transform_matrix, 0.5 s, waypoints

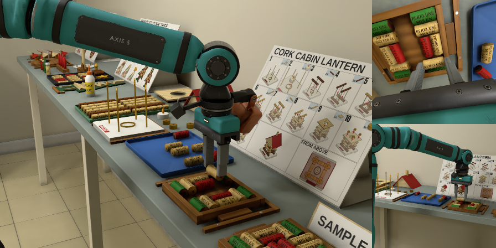R 554 -323 52, 0 1 -100, 6 100 1, 43. Camera 49 -1037 431, 49 81 -31, 86 -52 0
matrix: -0.998 0.059 0.002 0.554 0.059 0.998 0.005 -0.323 -0.002 0.005 -1.000 0.052; gripper: 0.043

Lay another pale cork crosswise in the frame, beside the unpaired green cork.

matrix: -0.998 0.059 0.002 0.553 0.059 0.998 0.005 -0.322 -0.002 0.005 -1.000 0.034; gripper: 0.040
